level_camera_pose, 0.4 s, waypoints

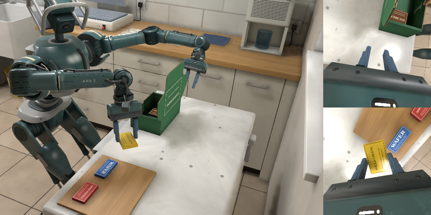R -89 639 894, 9 97 -23, -92 -1 -40, 54. L 168 646 1353, -25 84 -48, -91 -3 41, 34. Base. Camera 748, 3 50 87, 100 -5 0
R478660473509597477408499460054 L542662588475584452409497541034 B500500500

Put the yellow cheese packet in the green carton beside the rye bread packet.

R484659508517597484435499424052
